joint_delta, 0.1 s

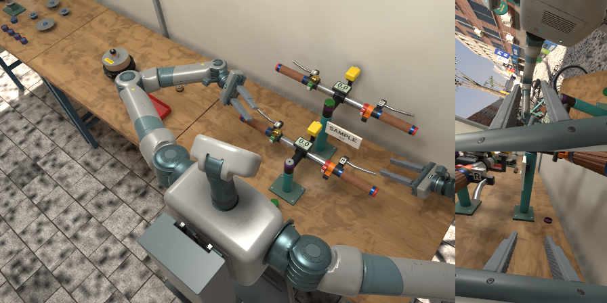R joints 74 60 -91 83 -24 56 -95, 643 -255 110, 10 91 -40, 99 -10 2, 55. L joints 81 71 -86 113 -2 71 -153, 411 199 337, -39 -92 2, -48 18 -86, 40. Torso joints 713. Base. Camera -214 -328 1279, 39 42 -82, 64 -77 -9

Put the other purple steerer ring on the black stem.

R495443487509491404524500 L499500500500500500499500 B500500500
